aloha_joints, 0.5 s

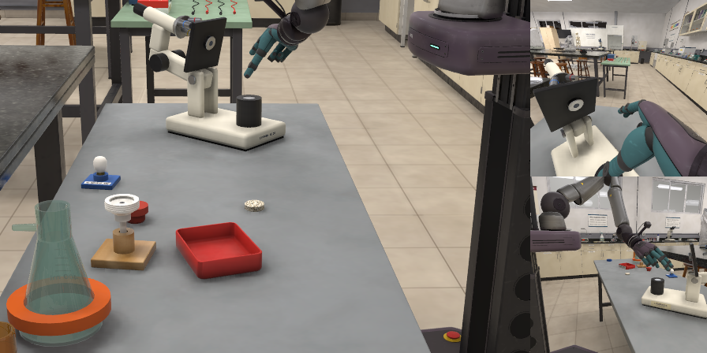R joints -15 57 -37 125 60 -30 56, 423 -283 169, 51 -36 -79, -34 -92 20, 96, tips 15 -12 123, 23 106 124, 6 106 125, -10 40 66, -21 39 60. Torso joints 775. Camera 786 1499 529, -20 -92 -33, -98 21 1
[-0.257, 0.989, -0.647, 2.190, 1.044, -0.531, 0.985, 1.00, 0.015, -0.012, 0.123, 0.023, 0.106, 0.124, 0.006, 0.106, 0.125, -0.010, 0.040, 0.066, -0.021, 0.039, 0.060, 0.775]

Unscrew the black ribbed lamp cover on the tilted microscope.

[-0.531, 1.011, -0.840, 2.309, 0.816, -0.331, 1.054, 1.00, 0.015, -0.012, 0.123, 0.023, 0.106, 0.124, 0.005, 0.106, 0.125, -0.010, 0.041, 0.066, -0.020, 0.038, 0.061, 0.774]
